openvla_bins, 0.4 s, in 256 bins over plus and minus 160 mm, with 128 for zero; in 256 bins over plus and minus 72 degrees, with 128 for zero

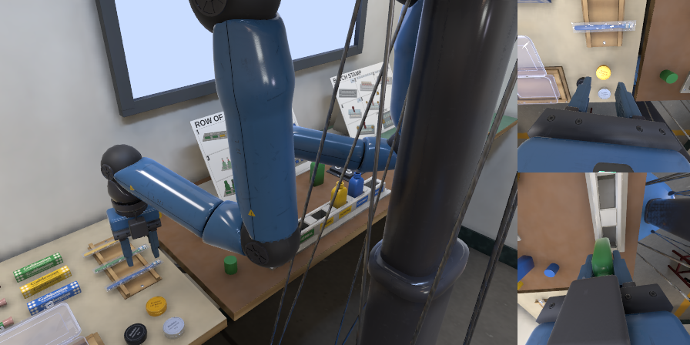R 28 111 999, 2 87 49, 72 33 -61, 34. L -254 178 838, 2 87 49, 88 -25 40, 45. Base. Camera 710, -2 -87 -49

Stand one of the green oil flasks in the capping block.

141 132 127 128 134 132 65 128 128 128 128 128 128 122 128 128 128
